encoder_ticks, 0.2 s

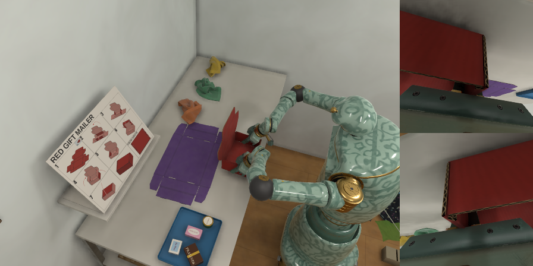R joints 87 32 -89 111 71 -99 111, 572 -108 41, 55 -1 -84, -1 100 -1, 9. L joints 113 25 -120 111 74 -77 124, 565 102 40, 54 1 -84, -2 100 0, 9. Torso joints 216. Base. Camera 375 976 1296, 27 -61 -74, -92 -39 0
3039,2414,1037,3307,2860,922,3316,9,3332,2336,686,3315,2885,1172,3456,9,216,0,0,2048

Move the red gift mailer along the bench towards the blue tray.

3041,2410,1033,3305,2866,913,3317,0,3334,2329,686,3308,2896,1162,3470,0,216,-12,50,2033
